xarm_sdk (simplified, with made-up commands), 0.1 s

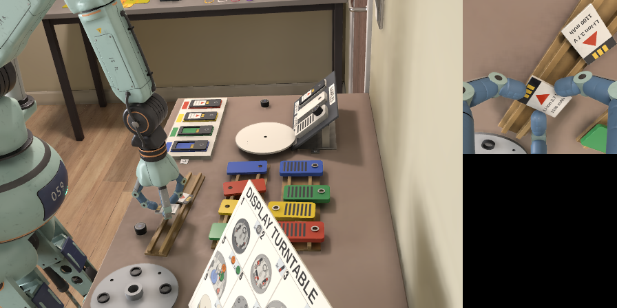R 372 -56 39, 0 0 -100, 100 -8 0, 35, tips 0 -25 132, 24 12 133, -23 12 133. Base. Camera 729 -1027 803, -16 83 -53, 99 13 -10
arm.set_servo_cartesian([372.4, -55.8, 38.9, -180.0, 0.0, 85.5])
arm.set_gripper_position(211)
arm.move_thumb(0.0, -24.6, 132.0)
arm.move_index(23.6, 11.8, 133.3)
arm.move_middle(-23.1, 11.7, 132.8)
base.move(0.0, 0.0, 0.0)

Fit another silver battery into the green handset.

arm.set_servo_cartesian([372.2, -28.6, 62.7, -180.0, 0.0, 98.4])
arm.set_gripper_position(121)
arm.move_thumb(0.0, -23.5, 131.6)
arm.move_index(17.7, 10.2, 131.0)
arm.move_middle(-17.6, 10.4, 130.2)
